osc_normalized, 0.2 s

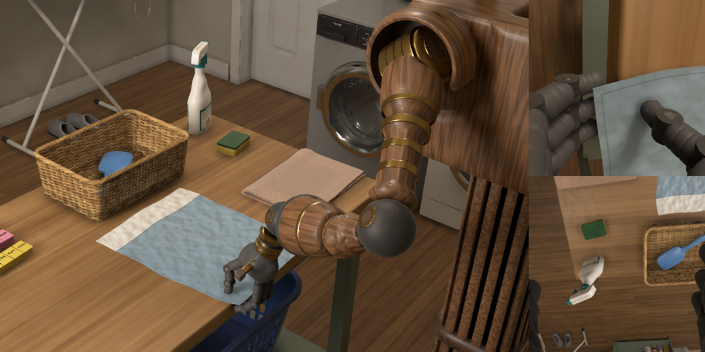R 672 31 568, 0 0 -100, 0 100 0, 126, tips 0 -75 145, 23 74 147, 0 74 147, -23 74 147. L 299 458 7, 32 19 -93, 95 -2 32, 32, tips 0 29 145, 23 -19 146, 0 -20 146, -23 -21 146. Camera -537 1539 1129, 51 -70 -51, -79 -61 5

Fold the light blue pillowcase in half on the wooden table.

[0.000, 0.000, 0.000, 0.000, 0.000, 0.000, -1.00, 0.000, 0.000, 0.000, 0.000, 0.000, 0.000, 0.000, 0.000, 0.000, 0.000, 0.000, 0.000, -0.006, 0.000, 0.000, 0.000, 0.000, 0.000, 0.90, 0.000, -0.109, -0.035, 0.000, 0.059, -0.019, 0.000, 0.049, -0.019, 0.000, 0.054, -0.019]
